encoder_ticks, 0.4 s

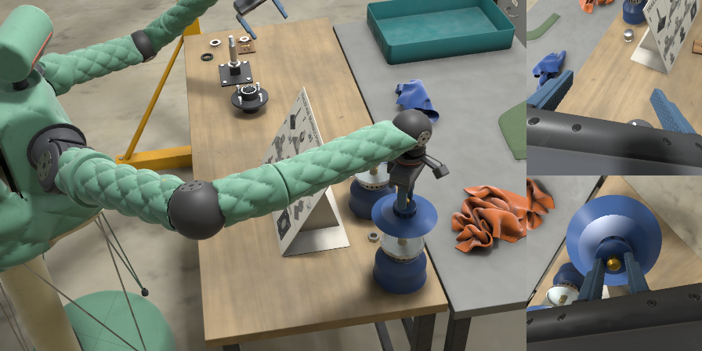R joints -36 113 33 77 -71 89 60, 737 -776 272, -1 0 -100, -87 -49 1, 29. L joints 70 28 -39 98 -92 84 -40, 837 29 351, 19 -72 -66, -95 3 -31, 110. Torso joints 630. Camera -63 -1667 1388, 33 68 -65, 86 -50 -8
1643,3328,2418,2925,1237,3061,2735,29,2839,2369,1602,3163,1000,3008,1597,110,630

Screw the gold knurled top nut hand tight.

1628,3319,2449,2927,1219,3070,2153,29,2840,2369,1602,3163,1000,3008,1597,110,629
